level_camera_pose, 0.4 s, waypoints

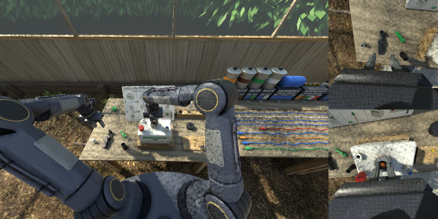R -64 586 406, 0 100 1, 100 0 -1, 20. L -420 603 388, 1 100 1, 100 -1 0, 41. Base. Head 0 49. Camera 798, 0 75 66, 100 0 0
R484647352500600501600500499020 L395651347501600501600499500041 B500500500 E500500

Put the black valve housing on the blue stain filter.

R484646352500600501600500499029
